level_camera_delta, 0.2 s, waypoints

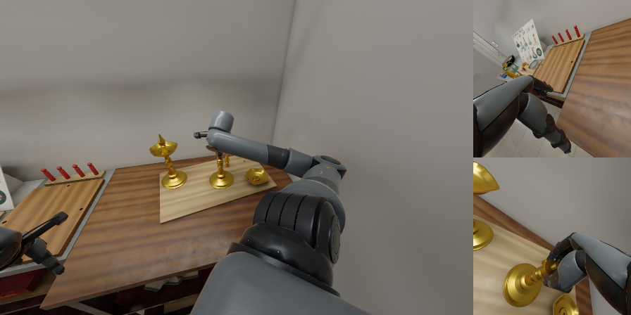R -80 430 590, 0 100 -1, -13 1 99, 26, tips 16 25 123, 25 68 125, 6 68 124, -13 42 57. L -496 459 164, 0 100 0, 91 0 -42, 96, tips 17 13 122, 29 -106 123, 6 -107 125, -18 -107 121. Base. Head -65 38. Camera 618, 0 61 79, 100 0 0

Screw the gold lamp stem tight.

R501498502501524499501t500499500i500501500m500501500r500500500 L500499500 B500500500 E502501
